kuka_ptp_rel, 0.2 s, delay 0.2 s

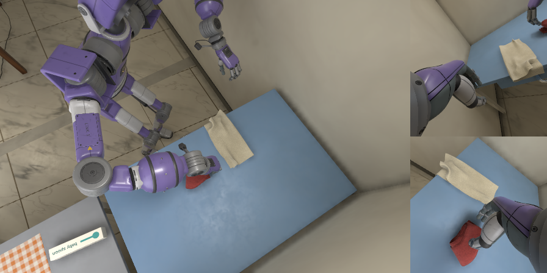R joints 120 62 -111 100 90 -52 -8, 489 -273 851, -22 -21 -95, 68 67 -31, 56, tips 15 11 124, 21 82 125, 4 82 125, -13 83 121. L joints 134 66 -123 134 40 -47 67, 457 163 914, 9 -4 -100, -92 39 -10, 30, tips 15 -25 124, 21 -70 125, 4 -70 125, -12 -71 122. Torso joints 405. Base. Camera 560 -478 1785, -11 35 -93, 95 32 1

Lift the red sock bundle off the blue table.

R: PTP_REL {A1 -2.10, A2 -0.87, A3 -0.17, A4 -1.21, A5 -0.95, A6 1.89, A7 0.02}
R: GRIP(56.4)
L: PTP_REL {A1 0.01, A2 0.06, A3 -0.01, A4 0.04, A5 -0.01, A6 0.00, A7 -0.02}
L: GRIP(31.8)
